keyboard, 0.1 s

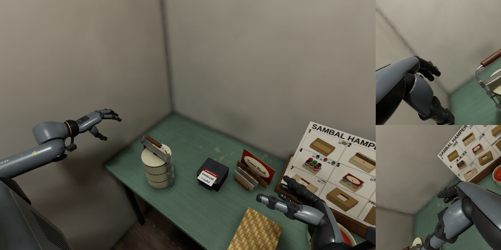R 185 379 215, -63 19 75, 75 41 52, 96, tips 17 -13 122, 29 106 123, 6 107 125, -18 107 121. L -344 512 594, 37 82 43, -52 57 -63, 83, tips 16 3 124, 28 -96 125, 6 -96 124, -17 -96 121. Base. Camera 1627, -2 65 76, 100 3 0

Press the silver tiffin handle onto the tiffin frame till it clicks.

L> a1
